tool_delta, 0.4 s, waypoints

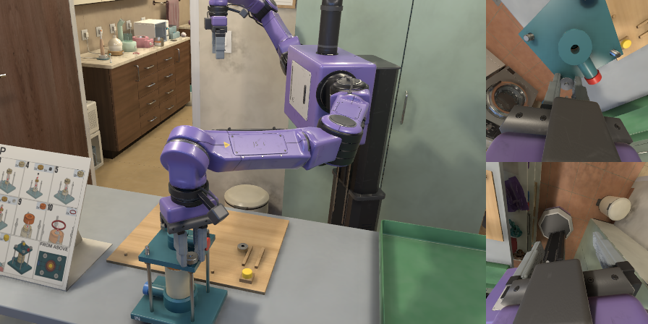R -79 277 1538, 0 100 0, -17 0 98, 94. L -85 497 676, 0 100 0, 88 0 47, 25. Base. Camera 676, 1 41 91, 100 -3 0

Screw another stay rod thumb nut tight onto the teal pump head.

R500500500 L500500499500500598475 B500500500
